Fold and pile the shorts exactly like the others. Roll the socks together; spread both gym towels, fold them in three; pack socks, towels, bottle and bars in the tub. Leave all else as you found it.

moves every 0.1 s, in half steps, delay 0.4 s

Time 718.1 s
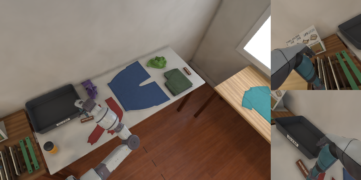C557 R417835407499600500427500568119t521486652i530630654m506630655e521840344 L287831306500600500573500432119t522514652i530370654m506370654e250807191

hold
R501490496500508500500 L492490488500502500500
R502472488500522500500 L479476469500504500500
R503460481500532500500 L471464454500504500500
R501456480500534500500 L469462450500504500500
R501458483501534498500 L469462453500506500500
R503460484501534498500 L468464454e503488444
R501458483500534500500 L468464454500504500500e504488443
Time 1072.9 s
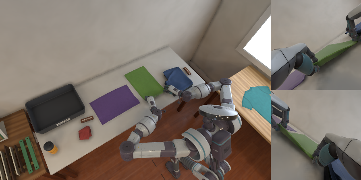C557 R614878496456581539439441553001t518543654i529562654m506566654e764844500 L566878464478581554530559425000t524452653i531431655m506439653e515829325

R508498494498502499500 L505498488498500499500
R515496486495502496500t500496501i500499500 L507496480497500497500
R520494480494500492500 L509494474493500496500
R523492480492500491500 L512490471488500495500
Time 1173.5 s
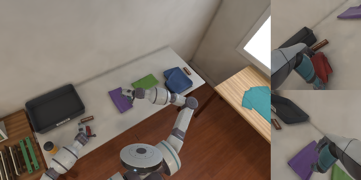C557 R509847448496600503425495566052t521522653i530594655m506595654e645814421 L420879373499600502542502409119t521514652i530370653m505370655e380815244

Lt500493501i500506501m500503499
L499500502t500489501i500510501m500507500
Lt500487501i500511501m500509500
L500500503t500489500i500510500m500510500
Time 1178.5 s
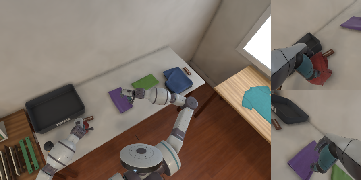C557 R509847448496600503425495566052t521522653i530594655m506595654e645815421 L418855378499600502542502409024t522465653i530422654m506420654e380807248

L483458533493494496500e503476539
L483464533494496498500
L486474525496496499500
L490482518
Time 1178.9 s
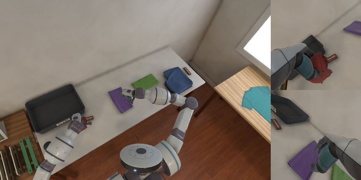C557 R509847447496600503425495566052t521522653i530594655m506595654e645815421 L415843383500600500544500410024t522465653i530422654m506420654e380801253

L495492509
hold
L500500500500500500500
L500500500
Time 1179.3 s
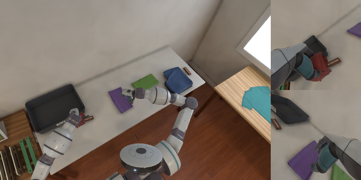C557 R509847448496600503425495566052t521522653i530594655m506595654e645815421 L412836389502600496547495412024t522465653i530422654m506420654e381797260

hold
hold
hold
hold
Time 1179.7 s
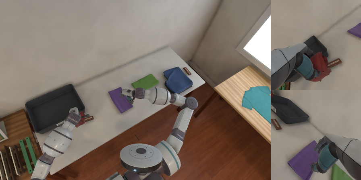C557 R509847447496600503425495566052t521522653i530594655m506595654e645815421 L411836389502600496547495412024t522465653i530422654m506420654e381796262

hold
hold
hold
hold
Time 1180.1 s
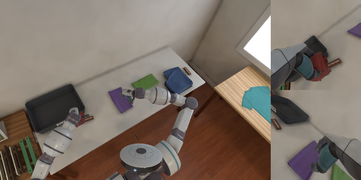C557 R509847448496600503425495566052t521522653i530594655m506595654e645815421 L411836389502600496547495412024t522465653i530422654m506420654e381796262

hold
L496488507
L491472513503498503500
L486456525506498502500
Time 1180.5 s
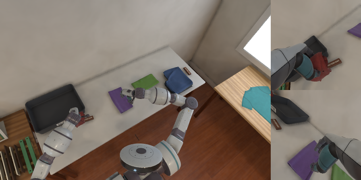C557 R509847448496600503425495566052t521522653i530594655m506595654e645815421 L411836389502600496547495412024t522465653i530422654m506420654e381796262

L481448534507496504500e506478524
L472450545509496505500e506478526
L466460552510496506500e507482529
L461478558509496505500
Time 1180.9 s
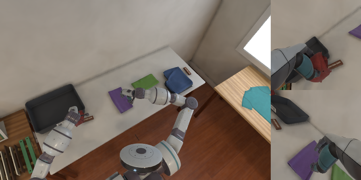C557 R509847448496600503425495566052t521522653i530594655m506595654e645815421 L410832391501600497547497412024t522465653i530422654m506420654e381796263

L455490564509496505500
L452496572506498505500
L451498576506498505500e510498553
L452498578509498505500e511496552
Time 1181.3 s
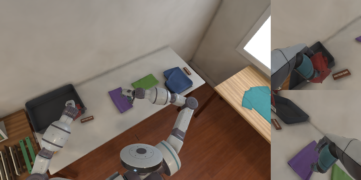C557 R509847447496600503425495566052t521522653i530594655m506595654e645815421 L404822402498600503550504413024t522465653i530422654m506420654e383792268

L451498576509498505500e511502549
L450502573509498505500e513504553
L450506573506498505500
L450516573505498504500
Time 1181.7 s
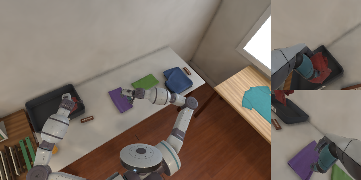C557 R509847448496600503425495566052t521522653i530594655m506595654e645815421 L393821417496600507551508415024t522465653i530422654m506420654e384792279

L451524576506498502500
L452536572505498504500e519516558
L454546569505498504500e520518557
L461550561505498504500
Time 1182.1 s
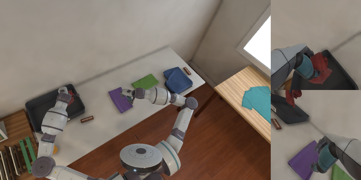C557 R509847447496600503425495566052t521522653i530594655m506595654e644815421 L382821433493599511552513416024t522465653i530422654m506420654e387792291

L467558551
L475558539502498501500
L482560527498496499500
L489550517
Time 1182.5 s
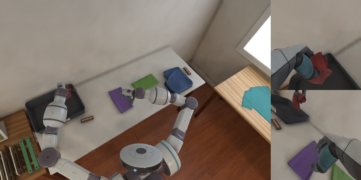C557 R509847448496600504425495566052t521522653i530594655m506595654e645815421 L372829448492599513553515417024t522465653i530422654m506420654e391795304

L494540508498498499500e504514511
L501534496496500499500e500508500
L510536485493500496500e497508495
L515534476491500495500e493506489
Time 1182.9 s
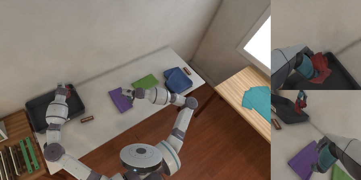C557 R509847448496600503425495566052t521522653i530594655m506595654e645815421 L367841456492599512555514418024t522465653i530422654m506420654e394802313

L520534470490500494500
L522530469489500491500
L523532467488500490500
L521532466487500491500
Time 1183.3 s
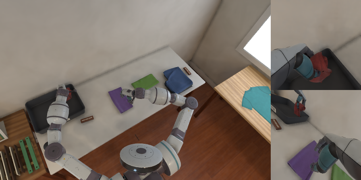C557 R509847448496600503425495566052t521522653i530594655m506595654e645815421 L368849454494599508555510417024t522465653i530422654m506420654e395805314

L523534464484500491500
L521532466483500489500e497504500
L522532469483500489500
L520530470483500489500
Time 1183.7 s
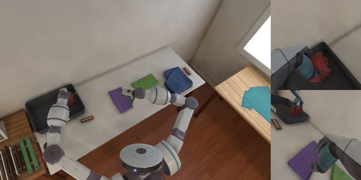C557 R509847448496600503425495566052t521522653i530594655m506595654e645815421 L373856447500600500556500417024t522465653i530422654m506420654e393807311

L520530470483500489500
L519530472483500489500
L518528473483500489500e503502508
L517526477482500490500
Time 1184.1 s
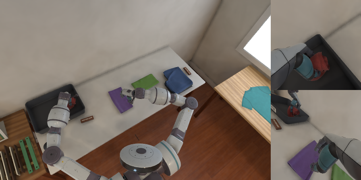C557 R509847448496600503425495566052t521522653i530594655m506595654e645815421 L377862440506599490555488418024t522465653i530422654m506420654e392808309

L515522479482500490500
L514524480483500489500
L509520484485498490500i500501500
L508518488487500491500
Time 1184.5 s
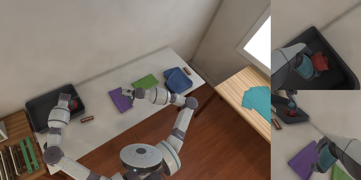C557 R509847448496600503425495566052t521522653i530594655m506595654e645815421 L382869433515596477554473420024t522465653i530422654m506421654e392810309

L508514491487500491500
L504512495487500491500
L501508498488500492500
L500506500493500496500
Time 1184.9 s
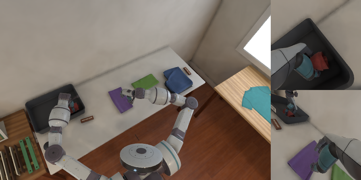C557 R509847448496600503425495566052t521522653i530594655m506595654e645815421 L385874429522592467551460424023t522465653i530422654m506421654e393811312

L500502500
hold
hold
hold
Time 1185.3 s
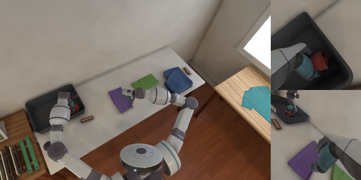C557 R509847448496600503425495566052t521522653i530594655m506595654e645815421 L386876428528587459549450428023t522465653i530422654m506421654e396813317

L499500502502500501500t500502500i500498501m500498501
L499500502506500502500t500511500i500488501m500489501
L497500503506500502500t500520500i500478500m500480501
L496500505505500504500t500520500i500479500m500484500
L498502506505500504500i500479499m500483499
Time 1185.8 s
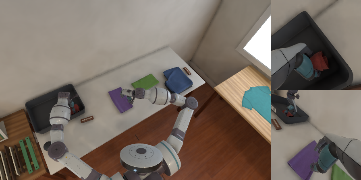C557 R509847448496600503425495566052t521522653i530594655m506595654e645815421 L386876427528587459549450428023t522465653i530422654m506420654e396813317

L496506507505500504500i500483499m500487499
L495508506505500504500i500484499m500489500
L495510506505500504500i500486500m500493500
L495510506505500504500
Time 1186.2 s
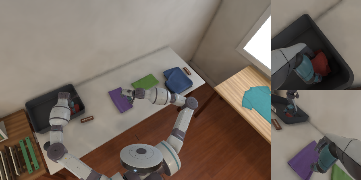C557 R509846447496600503425495566052t521522653i530594655m506595654e645815421 L385875428525589462550454426060t521485653i530405655m506403655e395813316

L495510506503500503500e498496496
L495510506503500503500m501499501
L495510506503500503500m501500501
L495508506503500503500i501493500m500502501
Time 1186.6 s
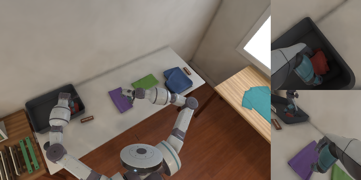C557 R509846447496600503425495566052t521522653i530594655m506595654e645815421 L385874430522592466551460424075t521489653i530395654m506392654e394813314

L495508506503500503500i501495500
L495508506503500503500m500503500
L495506506505500504500i500497500
L495504506505500504500i500498500m500503500
